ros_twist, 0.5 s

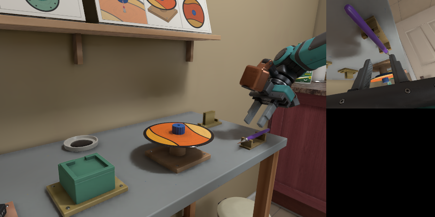R 476 9 70, -7 67 -74, -100 -2 8, 36. Camera 38 544 265, 86 -45 -25, -46 -89 2

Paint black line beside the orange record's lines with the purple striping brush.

twist: {linear: {x: -0.010, y: -0.016, z: -0.032}, angular: {x: 0.08, y: -0.12, z: 0.29}}
gripper: {position: 0.036}
